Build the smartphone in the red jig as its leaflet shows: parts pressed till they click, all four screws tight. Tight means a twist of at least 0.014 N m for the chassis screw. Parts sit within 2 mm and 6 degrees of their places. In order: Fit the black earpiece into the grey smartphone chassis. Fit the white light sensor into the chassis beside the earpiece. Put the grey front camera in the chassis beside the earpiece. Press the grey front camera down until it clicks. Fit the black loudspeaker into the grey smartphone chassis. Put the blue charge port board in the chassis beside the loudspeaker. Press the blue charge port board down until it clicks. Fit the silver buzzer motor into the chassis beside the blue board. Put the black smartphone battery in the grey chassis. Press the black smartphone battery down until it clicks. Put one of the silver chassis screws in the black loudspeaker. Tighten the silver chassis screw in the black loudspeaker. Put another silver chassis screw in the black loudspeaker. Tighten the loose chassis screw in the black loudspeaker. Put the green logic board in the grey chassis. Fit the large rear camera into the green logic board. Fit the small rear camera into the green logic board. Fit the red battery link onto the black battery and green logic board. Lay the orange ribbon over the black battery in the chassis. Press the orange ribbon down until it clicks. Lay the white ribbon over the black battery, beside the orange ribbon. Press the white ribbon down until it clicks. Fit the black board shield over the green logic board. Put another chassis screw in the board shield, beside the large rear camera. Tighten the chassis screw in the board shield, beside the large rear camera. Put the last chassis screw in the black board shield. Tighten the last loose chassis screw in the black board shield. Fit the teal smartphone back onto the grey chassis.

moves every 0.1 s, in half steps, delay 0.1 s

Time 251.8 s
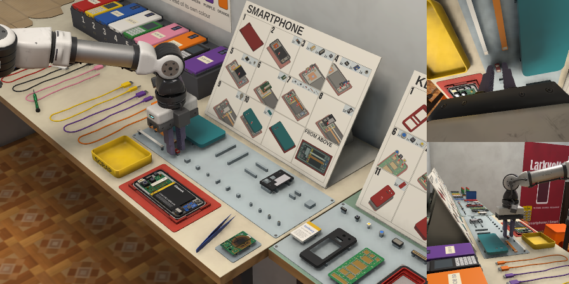C534 R466735592500600500577500564017e383654566

hold
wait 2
R500488500
R498474496
R492464471
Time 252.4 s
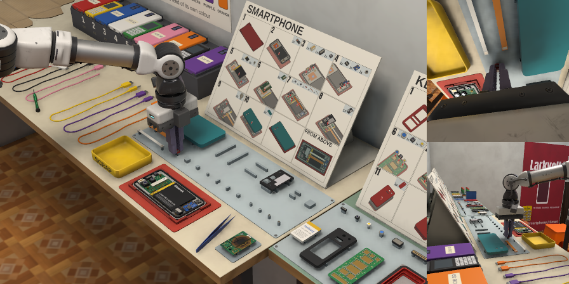C534 R466734592500600500577500564008e382652566

R483468444
R478478418
R474492404
R471500395
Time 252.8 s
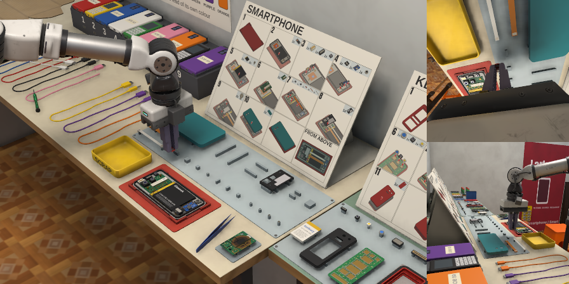C534 R462729580500600500577500564008e375646565

R471504395
R473506402
R476512413
R485520446
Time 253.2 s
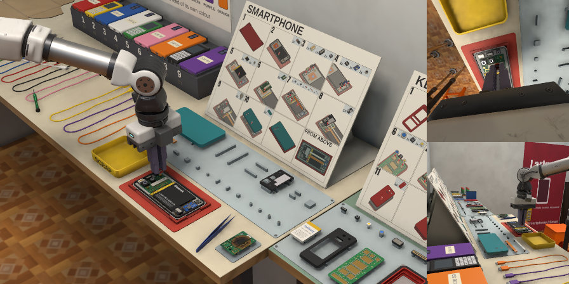C534 R457729560500600501577500564008e371643563

R493526475
R500520494
hold
hold
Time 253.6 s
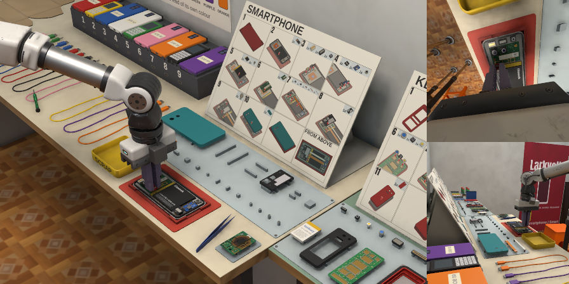C534 R455733555499600500577500564008e371644564

R500500500
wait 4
R499504501
R499510501
R500516500
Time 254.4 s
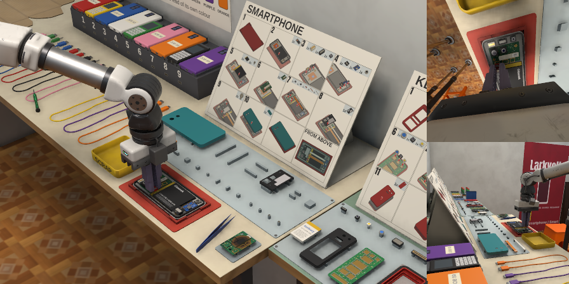C534 R455734555499600500577500564008e371645564

R500518500501500501500
R500518500
hold
hold
